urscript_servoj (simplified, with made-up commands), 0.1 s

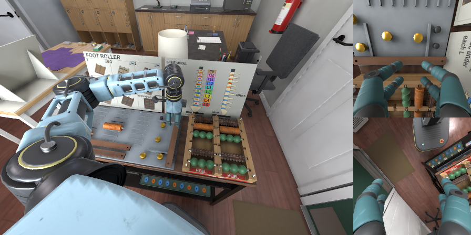R joints 122 84 -91 131 114 -110 -29, 316 -301 263, 0 0 -100, 16 99 0, 112, tips 19 -66 131, 19 66 131, -19 66 131, -19 -66 131. L joints 70 64 -70 116 -98 95 73, 430 257 103, 1 0 -100, 92 40 1, 36, tips 19 26 131, 19 -26 131, -19 -26 131, -19 26 131. Torso joints 611. Base. Head 33 49. Camera 118 43 549, 55 36 -75, 55 -84 0
right: servoj([2.1235, 1.4701, -1.5877, 2.2945, 1.9834, -1.9196, -0.5131])
right: rq_move(0)
right: set_thumb([0.019, -0.066, 0.131])
right: set_index([0.019, 0.066, 0.131])
right: set_middle([-0.019, 0.066, 0.131])
right: set_ring([-0.019, -0.066, 0.131])
left: servoj([1.2238, 1.1202, -1.2273, 2.0206, -1.7025, 1.6505, 1.2787])
left: rq_move(172)
left: set_thumb([0.019, 0.026, 0.131])
left: set_index([0.019, -0.026, 0.131])
left: set_middle([-0.019, -0.026, 0.131])
left: set_ring([-0.019, 0.026, 0.131])
set_torso([0.611])
set_base([0.000, 0.000, 0.0000])
set_head([0.5789, 0.8505])

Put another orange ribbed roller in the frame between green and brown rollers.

right: servoj([2.1235, 1.4689, -1.5877, 2.2947, 1.9823, -1.9201, -0.5121])
left: servoj([1.1768, 1.3697, -1.2033, 2.1188, -1.6501, 1.5940, 1.1444])
set_base([0.000, 0.000, 0.0003])
